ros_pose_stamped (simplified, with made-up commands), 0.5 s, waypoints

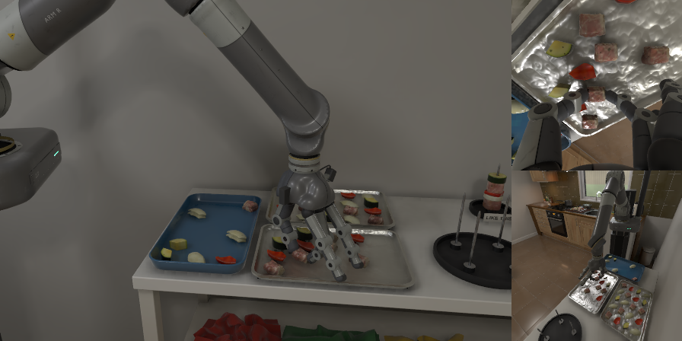R 665 -77 31, 1 -1 -100, 58 -82 1, 28, tips 0 -27 176, 30 111 168, 0 25 178, -30 114 166. Base. Camera 455 -827 491, 14 93 -35, 99 -15 -1
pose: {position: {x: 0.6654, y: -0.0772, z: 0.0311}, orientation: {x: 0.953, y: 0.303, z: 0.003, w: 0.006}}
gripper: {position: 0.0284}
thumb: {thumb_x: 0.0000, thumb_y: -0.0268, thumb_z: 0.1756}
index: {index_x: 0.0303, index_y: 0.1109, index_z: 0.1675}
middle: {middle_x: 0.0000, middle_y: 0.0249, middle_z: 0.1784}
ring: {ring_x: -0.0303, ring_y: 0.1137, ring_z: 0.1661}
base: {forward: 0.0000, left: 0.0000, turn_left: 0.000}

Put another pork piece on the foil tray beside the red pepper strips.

pose: {position: {x: 0.6654, y: -0.0771, z: 0.0310}, orientation: {x: 0.952, y: 0.306, z: 0.003, w: 0.006}}
gripper: {position: 0.0344}
thumb: {thumb_x: 0.0000, thumb_y: -0.0303, thumb_z: 0.1761}
index: {index_x: 0.0303, index_y: 0.1108, index_z: 0.1676}
middle: {middle_x: 0.0000, middle_y: 0.0286, middle_z: 0.1789}
ring: {ring_x: -0.0303, ring_y: 0.1136, ring_z: 0.1662}
base: {forward: -0.0003, left: 0.0000, turn_left: 0.000}
